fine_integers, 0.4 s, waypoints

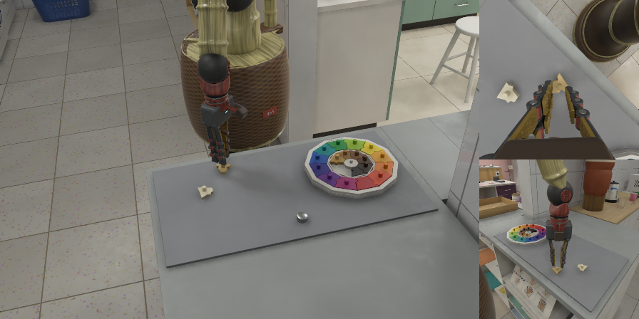R 357 -299 66, 0 0 -100, -38 92 0, 22. Base. Camera 1355 -892 922, -67 44 -60, 58 81 -6
35714,-29874,6588,6091,-30815,-18,2238,0,0,0

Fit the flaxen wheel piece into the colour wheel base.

35634,-29738,5286,6089,-30812,-20,2238,24,4,1
